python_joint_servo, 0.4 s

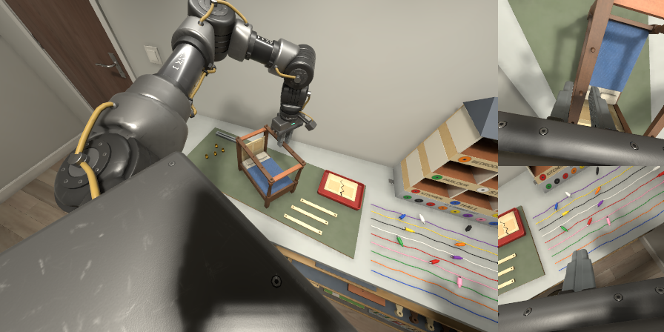R joints 117 55 -126 138 -58 -33 -21, 488 -321 1095, 57 6 -82, 9 -100 -1, 0. L joints 105 38 -119 97 -68 9 -135, 542 316 1031, 0 0 -100, -98 22 0, 24. Torso joints 845. Base. Head 46 53. Camera 102 53 1533, 42 43 -80, 72 -69 0
right.servo_j([2.035, 0.961, -2.194, 2.408, -1.013, -0.574, -0.359])
right.gripper.move(0.000)
left.servo_j([1.826, 0.656, -2.084, 1.687, -1.194, 0.164, -2.351])
left.gripper.move(0.024)
torso.move(0.845)
base.move(0.000, 0.000, 0.000)
head.move(0.804, 0.926)

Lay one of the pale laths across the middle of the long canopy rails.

left.servo_j([1.838, 0.657, -2.080, 1.690, -1.203, 0.173, -2.350])
left.gripper.move(0.032)
